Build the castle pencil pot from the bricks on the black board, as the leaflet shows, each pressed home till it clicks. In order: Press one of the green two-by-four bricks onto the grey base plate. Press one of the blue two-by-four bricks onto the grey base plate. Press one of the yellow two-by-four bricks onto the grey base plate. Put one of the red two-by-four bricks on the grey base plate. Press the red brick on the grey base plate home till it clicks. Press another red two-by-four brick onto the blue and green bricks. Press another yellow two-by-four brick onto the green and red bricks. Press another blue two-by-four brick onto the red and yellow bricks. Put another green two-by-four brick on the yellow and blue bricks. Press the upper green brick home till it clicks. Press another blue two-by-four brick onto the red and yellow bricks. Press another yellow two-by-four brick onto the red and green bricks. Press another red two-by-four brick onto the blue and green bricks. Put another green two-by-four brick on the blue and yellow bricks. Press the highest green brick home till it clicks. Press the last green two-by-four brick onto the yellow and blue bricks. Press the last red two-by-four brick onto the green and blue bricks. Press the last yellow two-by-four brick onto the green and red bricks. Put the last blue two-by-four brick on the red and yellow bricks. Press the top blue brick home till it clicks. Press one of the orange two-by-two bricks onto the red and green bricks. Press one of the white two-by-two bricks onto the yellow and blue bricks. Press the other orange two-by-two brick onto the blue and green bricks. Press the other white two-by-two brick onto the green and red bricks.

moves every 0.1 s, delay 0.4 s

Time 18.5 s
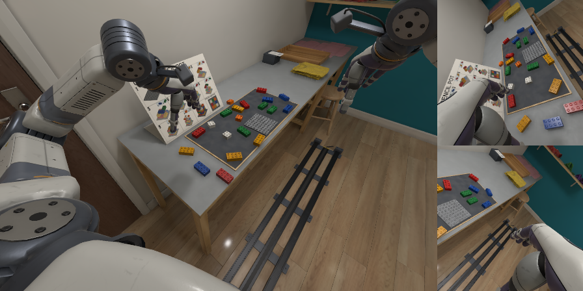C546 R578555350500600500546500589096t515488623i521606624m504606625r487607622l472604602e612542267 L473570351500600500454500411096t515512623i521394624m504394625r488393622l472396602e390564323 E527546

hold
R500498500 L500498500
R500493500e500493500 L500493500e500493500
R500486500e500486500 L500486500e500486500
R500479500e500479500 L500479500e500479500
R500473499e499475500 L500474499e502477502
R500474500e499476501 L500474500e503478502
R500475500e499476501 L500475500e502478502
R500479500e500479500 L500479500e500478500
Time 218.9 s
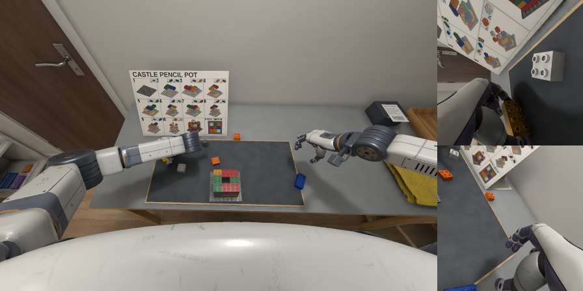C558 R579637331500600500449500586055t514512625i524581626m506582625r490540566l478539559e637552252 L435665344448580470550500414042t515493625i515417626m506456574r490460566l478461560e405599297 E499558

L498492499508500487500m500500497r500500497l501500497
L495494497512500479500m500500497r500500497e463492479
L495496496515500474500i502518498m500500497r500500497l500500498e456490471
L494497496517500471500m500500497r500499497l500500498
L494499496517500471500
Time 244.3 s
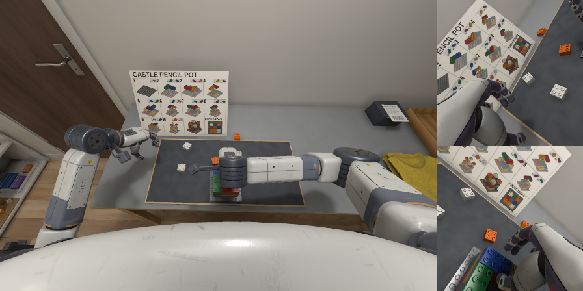C558 R502644319501600497500503600041t515519624i523574626m506575625r490540566l478539560e585601299 L429637334500600500445500417054t515488625i524419625m506419625r490460566l478461560e396621243 E499558

R500513499
R501514499
R501517500
R501518500
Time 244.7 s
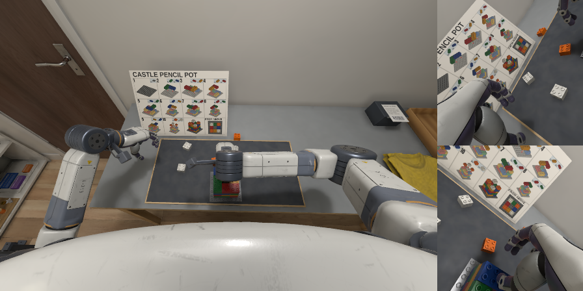C558 R499645325500600499500501600040t515519624i523574626m506575625r490540566l478539560e583600300 L429637334500600500445500417054t515488625i524419625m506419625r490460566l478461560e396621242 E499558

Rt502499501
R502517499t503500502
hold
R503514499t504499502
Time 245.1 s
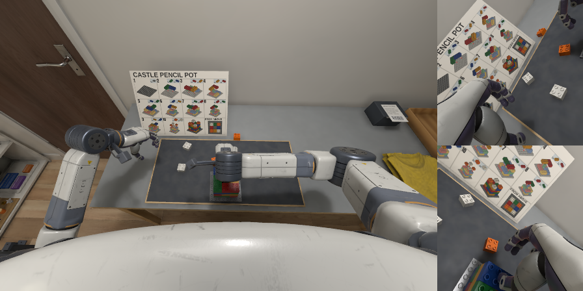C558 R499647326499600499499501600040t514520623i523574626m506575625r490540566l478539560e583601301 L429637335500600501445501417054t515488625i524419625m506419625r490460566l478461560e396621243 E499558

R503508499e500500500
R502502500t505499502
R501496500t504498502
R501494499t503498501
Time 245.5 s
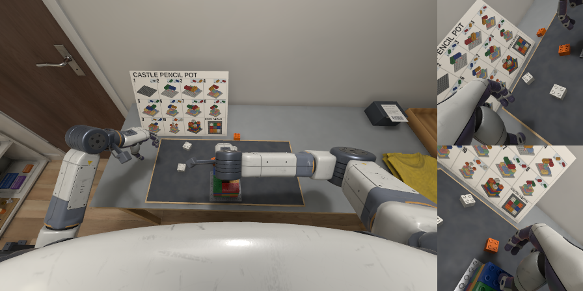C557 R499647326499600498499502600040t513520624i523574626m506575625r490540566l478539560e583601301 L429637335500600501445501417054t515488625i524419625m506419625r490460566l478461560e396621243 E499558

R500494499
hold
Rt499500499
Rt498501499
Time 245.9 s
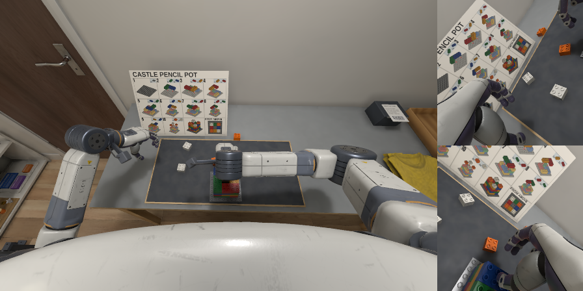C558 R499646325500600498500502600039t516520625i523574626m506575625r490540566l478539560e583600300 L429637334500600500445500417054t515488625i524419625m506419625r490460566l478461560e396621242 E499558

hold
hold
R502495506499501500500t499494500i500505500m500505500
R506491515497501500500t499492500i500507500m500507500
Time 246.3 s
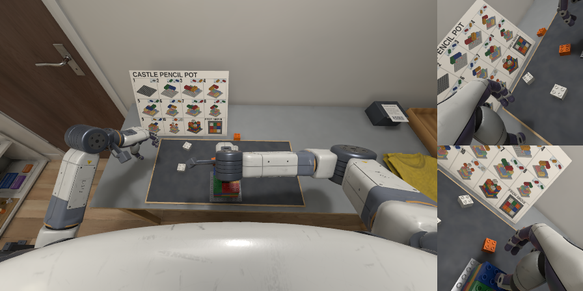C558 R499644325500600500500500600041t517519625i523574626m506575625r490540566l478539560e583600301 L429637334500600501445500417054t515488625i524419625m506419625r490460566l478461560e396621243 E499558

R512492532495502500500
R517499543494502500500e512484507
R520504551493503500500e511483507
R520508553493503500500e507485507
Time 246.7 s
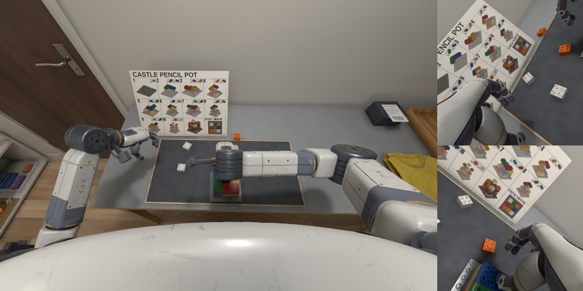C558 R500643326500600499500501600046t515517625i523577626m506577625r490540566l478539560e583600301 L429637334500600500445500417054t515488625i524419625m506419625r490460566l478461560e396621243 E499558

R520511554493503500500e503489506
R520513553494503500500e499491507
R520515552494503500500e494493508
R519518550494503500500e489495509
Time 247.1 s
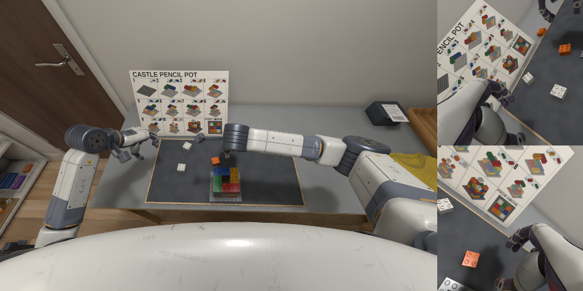C558 R506643342500600490503510599054t515512625i523581626m506582625r490540566l478539560e587595303 L429637334500600500445500417054t515488625i524419625m506419625r490460566l478461560e396621242 E499558

R517522545494502500500e485497509
R514524537495502500500
R510523525497502499500
R505519514498501499500
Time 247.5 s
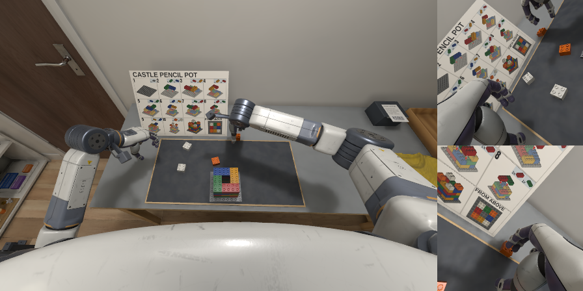C558 R514648362500598481507519598054t515512625i523581626m506582625r490540566l478539560e586591306 L429637334500600500445500417054t515488625i524419625m506419625r490460566l478461560e396621242 E499558

R502512505
hold
hold
hold
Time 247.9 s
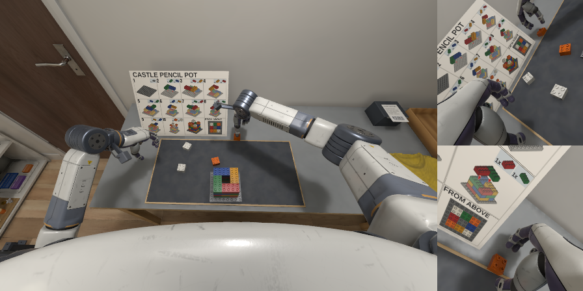C558 R519657374500597474510525596054t515512625i523581626m506582625r490540566l478539560e580590309 L429637334500600500445500417054t515488625i524419625m506419625r490460566l478461560e396621242 E499558

R501507497500500501500t500507500i500495500m500495500
R501514495
R501517494500499501500t500506500i500495500m500495500
R500515495t500505500i500494500m500495500
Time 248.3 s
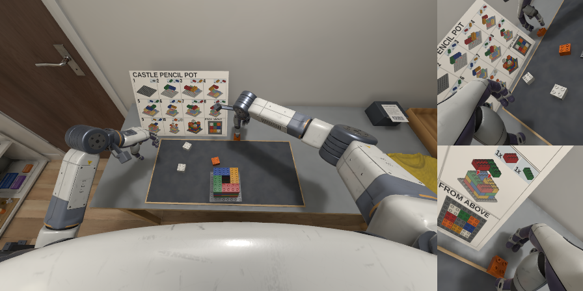C558 R519659375500597474510526596054t515512625i523581626m506582625r490540566l478539560e579591309 L429637334500600500445500417054t515488625i524419625m506419625r490460566l478461560e396621242 E499558

R500510497t500505500i500494500m500495500
R500507498t500504500i500494500m500495500
R500503500t500505500i500494500m500495500
R500502500t500505500i500494500m500495500
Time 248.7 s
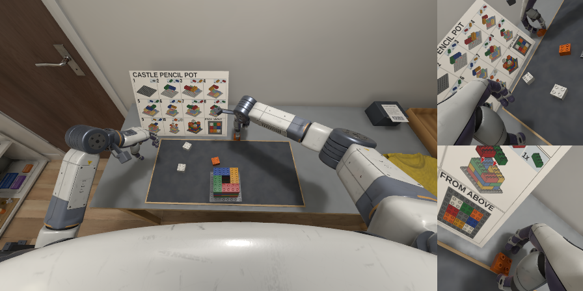C558 R519664374499597474509526596042t515519625i523575626m506576625r490540566l478539560e579593308 L429637334500600500445500417054t515488625i524419625m506419625r490460566l478461560e396621242 E499558

Rt500506500i500498500m500495500
Rt500502499i500497499m500499500
Rt501511497i500493498m500496498r500500499l500501499
R500500499t502519494i499489497m500492497r500500497l501500497
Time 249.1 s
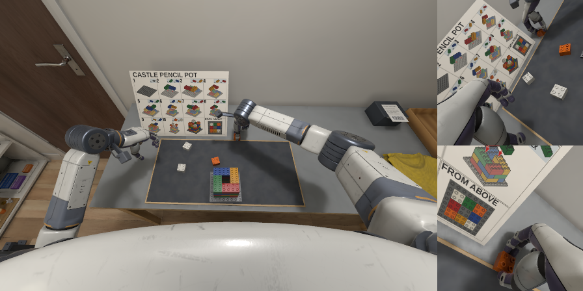C558 R520666373499597474509526596030t515524625i523568626m506569625r490540566l478539560e579594307 L429637334500600500445500417054t515488625i524419625m506419625r490460566l478461560e396621242 E499558

R500493500t502526492i498487496m499489496l501501497
R500485499t502524492r500500497
R499473494501500500500r500500497l501500498
R499468484502500500500t503523493r500500497l500500498e519490499
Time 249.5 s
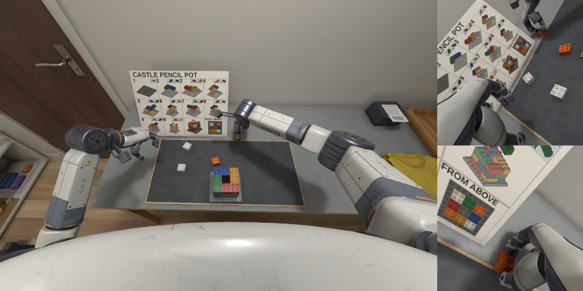C558 R519666373499597474509526596028t515525625i524567626m507568625r490540565l478539559e579594307 L429637334500600500445500417054t515488625i524419625m506419625r490460566l478461560e396621242 E499558

R497466470504499500500r500500497l500500498e525491494
R496471458505498500500e527495490
R494475449505498500500r500501497l500501498e525499486
R494479446505498500500e522502486
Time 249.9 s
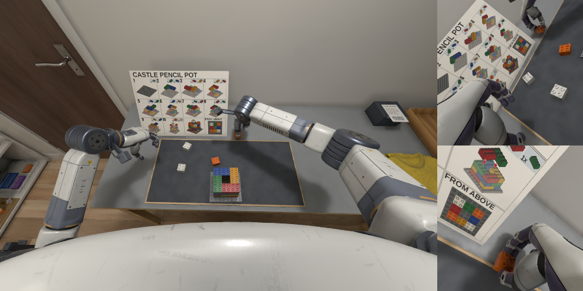C558 R519659371499597475509525596026t515526624i523567626m506568625r490540561l479540556e581593307 L429637334500600500445500417054t515488625i524419625m506419625r490460566l478461560e396621242 E499558

R494482446504498500500e517504486
R494485445504498500500r499501498l500501498e514505487
R494486445504498500500e510505489
R494488444504498500500e506508489
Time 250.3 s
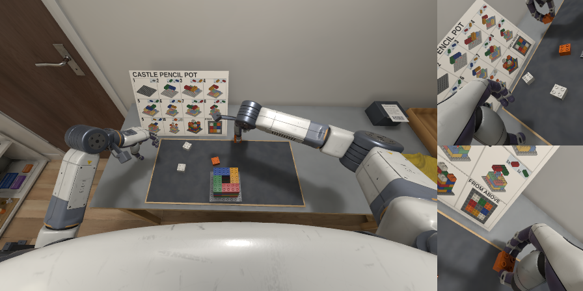C558 R518648356500598482507518598026t515526624i523567626m506567625r490541558l479540553e590591304 L429637334500600500445500417054t515488625i524419625m506419625r490460566l478461560e396621242 E499558

R494490445504498500500e502510490
R493491444505498500500e498512491
R493493443505498500500e494515492
R494495445505498500500e490517491
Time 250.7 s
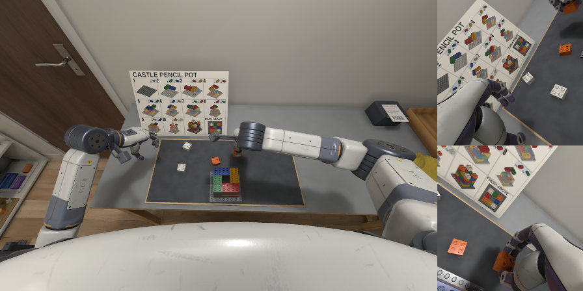C558 R515642335500599489504511599026t515526624i523567626m506567625r490542556l478542551e596592299 L429637334500600500445500417054t515488625i524419625m506419625r490460566l478461560e396621242 E499558

R495500453504498499500e490518491
R496504464504498499500e490515492
R497508480e494510494
R499508492e498505497
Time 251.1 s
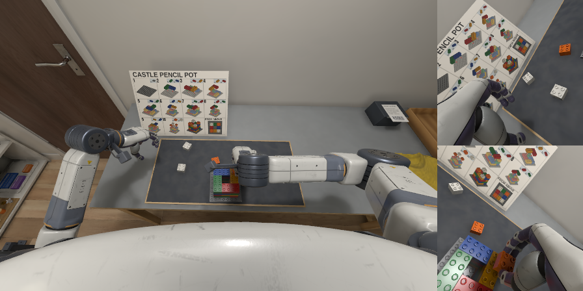C558 R513639314499600496502504600026t515526624i523567626m506567625r490542556l478542551e596597295 L429637334500600500445500417054t515488625i524419625m506419625r490460566l478461560e396621242 E499558

hold
R500502500
hold
hold
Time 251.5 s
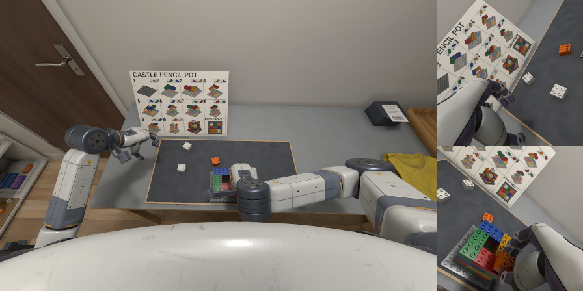C558 R512640302500600500500500600026t515526624i523567626m506567625r490542556l478542551e593603292 L429637334500600500445500417054t515488625i524419625m506419625r490460566l478461560e396621243 E499558

R500503500501502501500
R500505501501503501500
R500506500
R499504500
R500504500
